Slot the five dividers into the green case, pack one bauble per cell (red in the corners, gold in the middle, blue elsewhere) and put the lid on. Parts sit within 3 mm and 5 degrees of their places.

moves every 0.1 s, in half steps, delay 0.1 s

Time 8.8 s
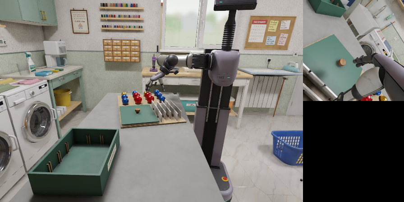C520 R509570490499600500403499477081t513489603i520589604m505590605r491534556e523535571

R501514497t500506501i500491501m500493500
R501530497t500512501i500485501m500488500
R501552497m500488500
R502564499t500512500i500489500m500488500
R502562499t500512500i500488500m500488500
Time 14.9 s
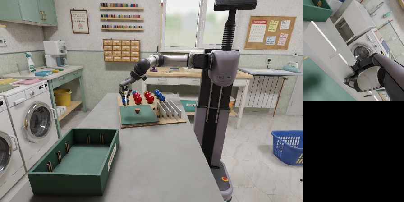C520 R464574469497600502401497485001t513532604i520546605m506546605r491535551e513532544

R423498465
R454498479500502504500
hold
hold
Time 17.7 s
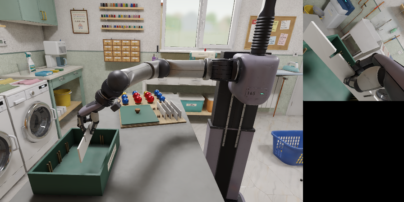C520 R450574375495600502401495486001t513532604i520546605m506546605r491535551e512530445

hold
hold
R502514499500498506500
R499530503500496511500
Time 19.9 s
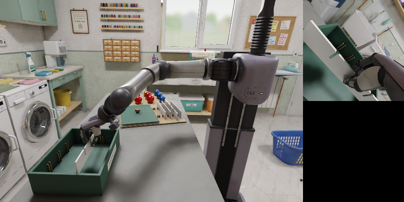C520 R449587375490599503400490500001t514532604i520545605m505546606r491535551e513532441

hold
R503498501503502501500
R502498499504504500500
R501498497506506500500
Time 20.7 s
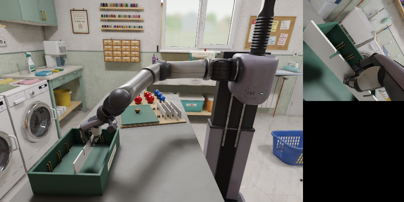C520 R449587375491599506400491503001t513532605i520545605m505546606r491535551e513532438

hold
R502502499
R502508499
R502514499
R503518501499500498500
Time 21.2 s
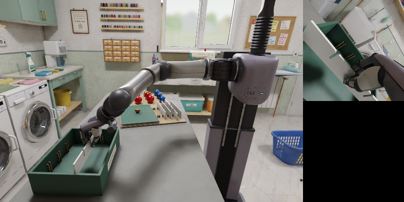C520 R449588375491599506400491503001t513532605i520545605m505546606r491535551e513532438

R503522501
R503524501
R502528499
R504532499
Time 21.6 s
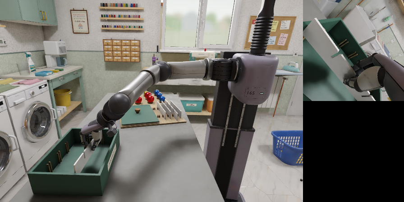C520 R449591375492600506400492503001t513532605i520545605m505546606r491535551e513532437

R502536499t499504499i500499500
R503538501
R503538501
R503534501
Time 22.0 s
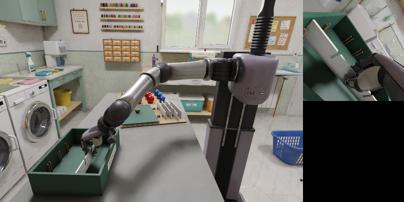C520 R449597375492600506400492503001t513532605i520546606m505546606r491535551e513534435

R503524501
hold
hold
Rt501504499i499498499
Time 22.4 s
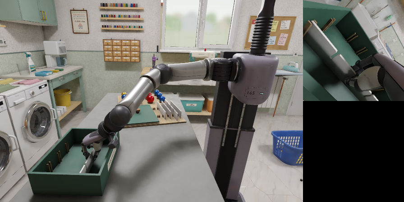C520 R449601375492600506400492503001t512532605i520546606m505546605r491535551e514535434

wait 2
Rt500502499m500499499
Rt499500500i501500500m500499500
Rt500498500i500502500m500502500
Rt500497500i500503500m500503500
Rt500496500i500504500m500505500
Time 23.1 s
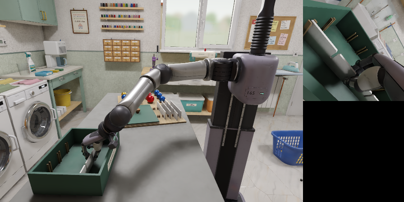C520 R449602375492600506400492503004t512531605i520547605m505547606r491535551e514535434

Ri500505500
Rm500503500r500499502
Rr500499504
hold
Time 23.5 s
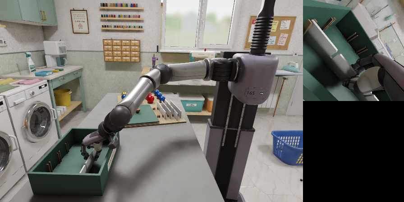C520 R449602375492600506400492503012t512528605i520552605m505551605r491534552e514535434

Rr500500503
hold
hold
R502488499
R502474499
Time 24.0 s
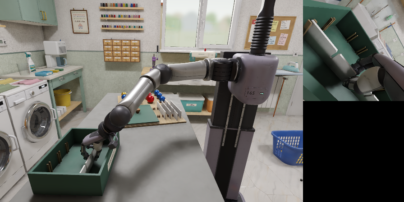C520 R449602375492600506400492503012t512527605i520552605m505552605r491534555e514535434

R502460499
R503446501
R504422500
R510402503
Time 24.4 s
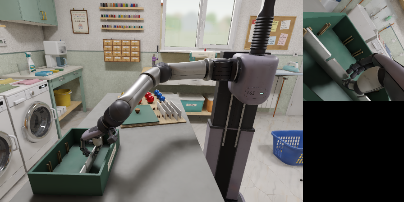C520 R449595375492600506400492503012t512527605i520552605m505552605r491534555e513533435

R538402505500496500500
R574416508499494498500
R607448513499490498500
R628476516499488496500
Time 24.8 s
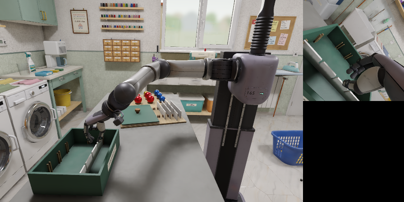C520 R456581376492600506400492501012t512527605i520552605m505552605r491534555e512530442

R639494518499488496500
R646504518498488494500
R648508517498488494500
R648508517498488494500
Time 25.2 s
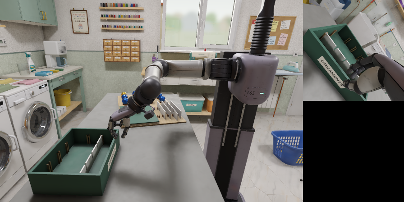C520 R477580378494600504400494494012t512527605i520552605m505552605r491534555e512532453

R648508517498488494500
R648508517498486494500
R648510517498486494500
R646510518498488494500
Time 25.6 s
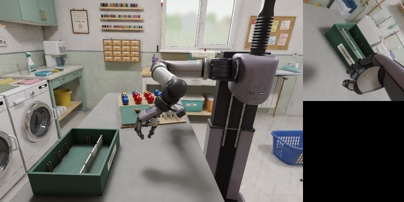C520 R501581381496600502401496487012t512527605i520552605m505552605r491534555e513533458

R643510516500488494500
R637508517500488494500
R615508514500490494500
R588506512500492496500
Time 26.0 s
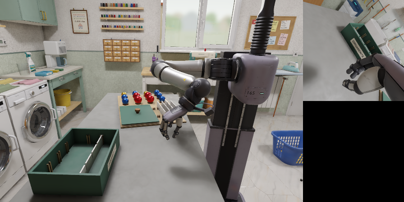C520 R523582383498600500402498480012t512527605i520552605m505552605r491534555e513533456

R554504507
hold
hold
hold
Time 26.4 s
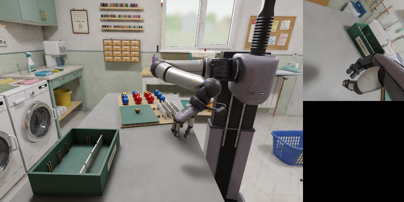C520 R532583385500600500402500478012t512527605i520552605m505552605r491534555e512532452

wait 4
R503500497
hold
hold
hold
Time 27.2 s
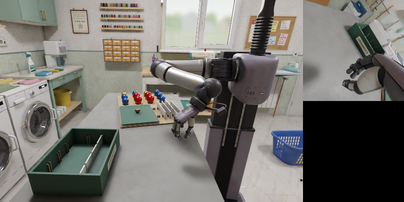C520 R532583384500600500402500478012t512527605i520552605m505552605r491534555e512532451

hold
B498500500
B492499500
B482497500
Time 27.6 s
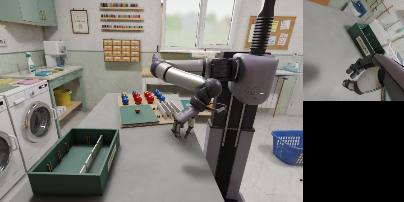C520 R532583385500600501402500478012t512527605i520552605m505552605r491534555e512532452

B473496500
B465495500
R502496506 B457494499
B450493499
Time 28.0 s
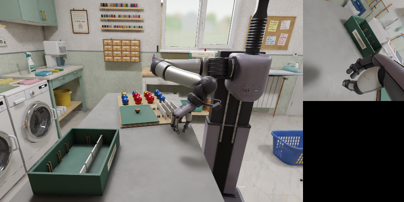C520 R532583398500600501402500478012t512527605i520552605m505552605r491534555e512532463

B445492500
B440491500
B436491499
B434491499
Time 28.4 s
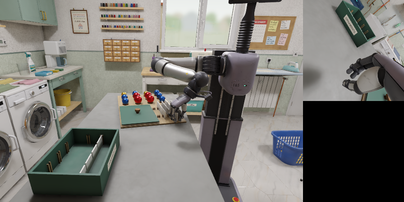C520 R532583424500600501402500478012t512527605i520552605m505552605r491534555e513532487

B433490500
B433490500
B434491499
B437491499
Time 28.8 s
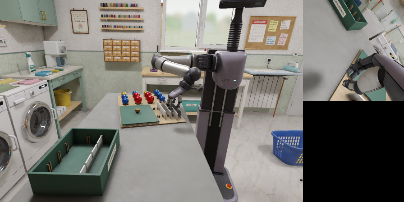C520 R532583454500600500402500478012t512527605i520552605m505552605r491534555e513532517

B441491500
B446492500
B452494499
B459495499
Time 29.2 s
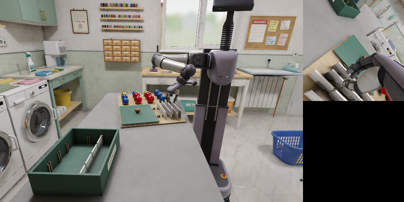C520 R533583480500600500402500478012t512527605i520552605m505552605r491534555e513532544

B467495500
R502500495500500500500 B476496500
B485498500
B493499500
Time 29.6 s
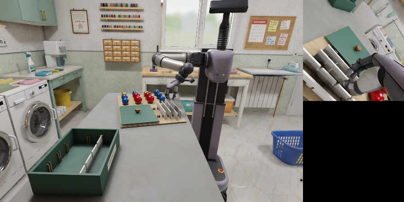C520 R533583494500600500402500478012t512527605i520552605m505552605r491534555e514532560

R502500495
hold
hold
hold
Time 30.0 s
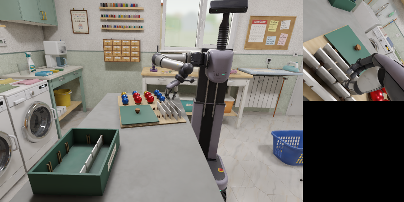C520 R533583494500600500402500478012t512527605i520552605m505552605r491534555e514532562

hold
R503516501
R503534503
R503548503
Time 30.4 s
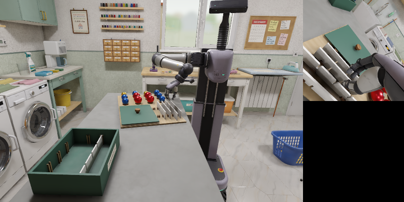C520 R533584494500600500402500478012t512527605i520552605m505552605r491534555e514532562

R503550503
R505550502
R503546501t500505500i500495500m500496500
R503538501t500506500m500495500
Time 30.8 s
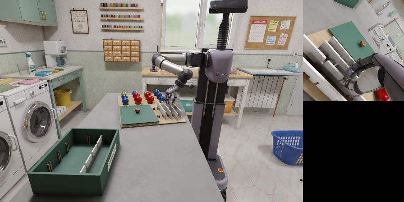C520 R533593495500600500402500478012t512527605i520552605m505552605r491534555e514532560

R502530499i500494500m500495500
R502520499t500506500i500494500m500495500
R502514499t500504500i500494500m500495500
R503512501t500503499i500498499m500499499
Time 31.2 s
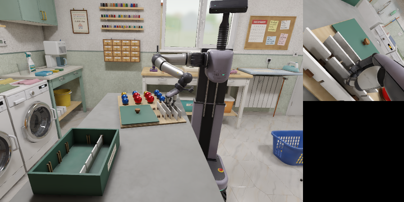C520 R533597495500600500402500478002t513532605i520546606m505546606r491534555e514533559

R503512501t501506497i499498498m500499498r500500498
R503512501
R502510499t500505498r500500497
R502508499
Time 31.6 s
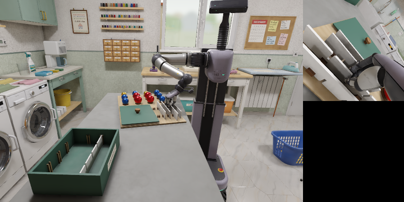C520 R533599495500600500402500478000t513533604i520546606m505546605r491534554e514533558

hold
R502504499500498500500
hold
Rr500501499
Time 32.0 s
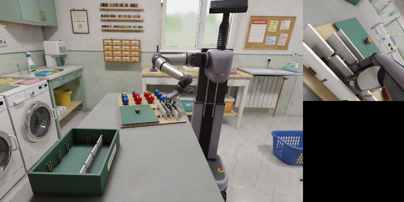C520 R533600495500600500402500478000t513533604i520546605m505546605r491534552e514533558

R500502500500500500500
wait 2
R502490499
R502476499
R502458499
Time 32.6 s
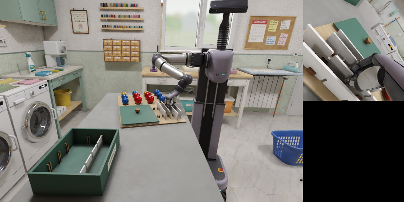C520 R533599495499600500402499478001t513533604i520546605m505546605r491535551e514533558

R503448501
R503448501
R502454499
R502468499
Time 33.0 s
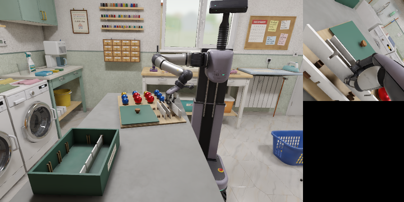C520 R533592495500600500402500478001t513533604i520546605m505547605r491535551e514533560

hold
hold
hold
hold
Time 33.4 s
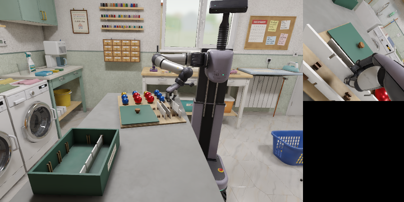C520 R533589495500600500402500478001t513533604i520546605m505547605r491535551e514532561

R502480499
R498462501
R476446505
R448440509500502500500
R416442515
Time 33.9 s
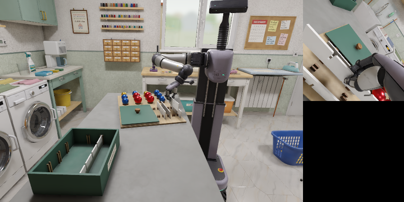C520 R532584495500600500402500478001t513533604i520546605m505547605r491535551e514532563

R394448519500504500500
R380458522500504500500
R374468522500504500500
R370480524500504500500
